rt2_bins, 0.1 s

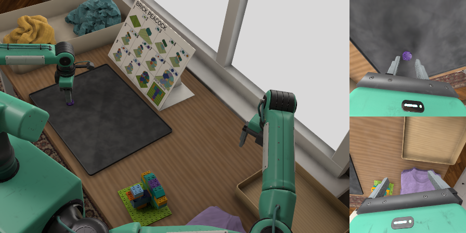R 623 -416 279, -1 0 -100, 0 -100 0, 110. L 577 365 53, 0 0 -100, -76 -65 0, 43. Camera -204 -578 1225, 60 34 -73, 58 -81 10

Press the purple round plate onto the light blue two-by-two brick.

0 128 128 128 128 128 128 0 128 128 128 128 128 128 155
